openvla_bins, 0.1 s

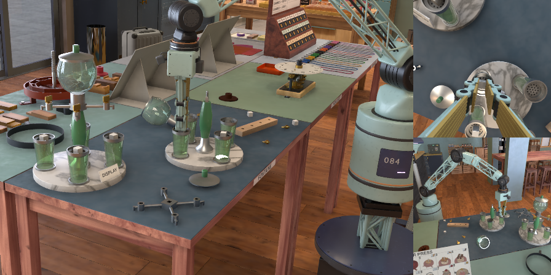R -80 -49 1797, -5 94 35, 16 -34 93, 17. Camera 738, 5 -93 -36

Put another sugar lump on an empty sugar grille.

128 128 128 128 128 128 47
